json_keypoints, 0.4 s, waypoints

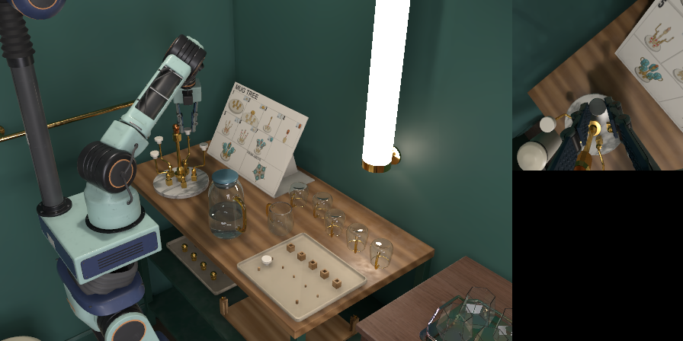R 505 451 994, 7 22 -97, 91 -40 -2, 28. Base. Camera -392 -1197 1894, 51 70 -51, 80 -59 -2
{"arm": {"points": [496.4, 425.5, 1111.3, 482.8, 461.1, 995.0, 526.8, 441.6, 993.9]}, "base": [0.0, 0.0, 0.000]}

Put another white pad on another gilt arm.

{"arm": {"points": [495.1, 424.6, 1095.8, 485.5, 458.5, 979.4, 522.1, 442.3, 978.5]}}
